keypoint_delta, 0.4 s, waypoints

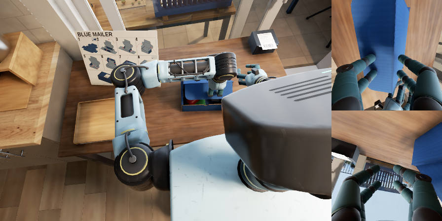R 308 729 504, -17 56 81, -91 22 -35, 25, tips 19 -21 131, 19 21 131, -19 21 131, -19 -21 131. L 139 664 400, 0 96 29, 3 -29 96, 44, tips 19 30 131, 19 -30 131, -19 -29 131, -19 30 131. Base. Camera 859, -9 91 40, 100 10 0

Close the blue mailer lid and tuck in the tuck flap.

R431470612486578425504578383t500499500i500500500m500500500r500500500 L500509490501490516501500510t500500500i500500500m500499500r500500500 B500500500
